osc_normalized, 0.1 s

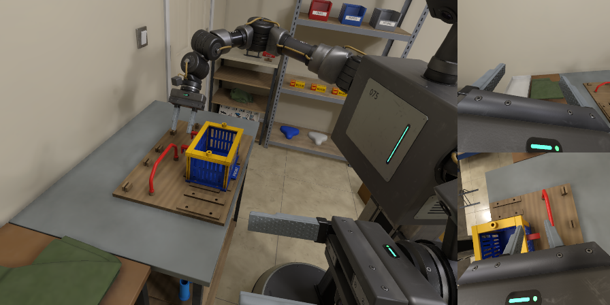R 613 -246 202, 18 54 -82, 95 -32 0, 43. L 509 377 448, 97 -24 -7, -25 -90 -36, 110. Base. Camera 569 507 653, -13 -80 -58, -99 9 11

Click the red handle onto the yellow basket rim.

[0.077, 0.016, -0.061, 0.000, 0.000, 0.000, 0.38, 0.000, 0.000, 0.000, 0.000, 0.000, 0.000, -1.00, 0.000, 0.000, 0.000]
